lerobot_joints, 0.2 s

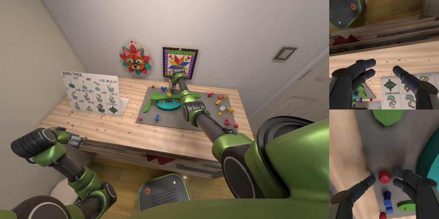R joints 6 50 47 -3 -59 -158, 809 -275 33, 3 20 -98, -92 40 5, 34, tips 0 -26 145, 12 25 146, -12 25 147. L joints 28 6 142 0 -104 -150, 447 361 154, 27 -22 -94, 64 77 0, 34, tips 0 26 146, 12 -25 146, -12 -25 146. Torso joints 570. Base. Camera 106 -19 718, 58 -16 -80, -26 -97 0
{"right_j1.pos": 6.1, "right_j2.pos": 50.4, "right_j3.pos": 46.8, "right_j4.pos": -2.5, "right_j5.pos": -58.6, "right_j6.pos": -157.9, "right_grip.pos": 27, "right_thumb_x.pos": 0.0, "right_thumb_y.pos": -25.8, "right_thumb_z.pos": 145.3, "right_index_x.pos": 11.5, "right_index_y.pos": 25.3, "right_index_z.pos": 146.2, "right_middle_x.pos": -11.5, "right_middle_y.pos": 24.9, "right_middle_z.pos": 146.5, "left_j1.pos": 27.7, "left_j2.pos": 6.2, "left_j3.pos": 141.8, "left_j4.pos": 0.1, "left_j5.pos": -103.7, "left_j6.pos": -150.2, "left_grip.pos": 27, "left_thumb_x.pos": 0.0, "left_thumb_y.pos": 26.3, "left_thumb_z.pos": 145.6, "left_index_x.pos": 11.5, "left_index_y.pos": -24.8, "left_index_z.pos": 146.4, "left_middle_x.pos": -11.5, "left_middle_y.pos": -25.3, "left_middle_z.pos": 146.5, "t1.pos": 570.5, "forward.pos": 0.0, "left.pos": 0.0, "turn_left.pos": 0.0}

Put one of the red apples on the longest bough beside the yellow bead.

{"right_j1.pos": 6.1, "right_j2.pos": 50.4, "right_j3.pos": 46.1, "right_j4.pos": -2.5, "right_j5.pos": -57.8, "right_j6.pos": -157.9, "right_grip.pos": 20, "right_thumb_x.pos": 0.0, "right_thumb_y.pos": -21.4, "right_thumb_z.pos": 145.3, "right_index_x.pos": 11.5, "right_index_y.pos": 21.6, "right_index_z.pos": 146.2, "right_middle_x.pos": -11.5, "right_middle_y.pos": 20.4, "right_middle_z.pos": 146.6, "left_j1.pos": 27.7, "left_j2.pos": 6.2, "left_j3.pos": 141.8, "left_j4.pos": 0.1, "left_j5.pos": -103.8, "left_j6.pos": -150.2, "left_grip.pos": 28, "left_thumb_x.pos": 0.0, "left_thumb_y.pos": 26.6, "left_thumb_z.pos": 145.7, "left_index_x.pos": 11.5, "left_index_y.pos": -25.1, "left_index_z.pos": 146.5, "left_middle_x.pos": -11.5, "left_middle_y.pos": -25.7, "left_middle_z.pos": 146.6, "t1.pos": 570.5, "forward.pos": 0.0, "left.pos": 0.1, "turn_left.pos": 0.0}
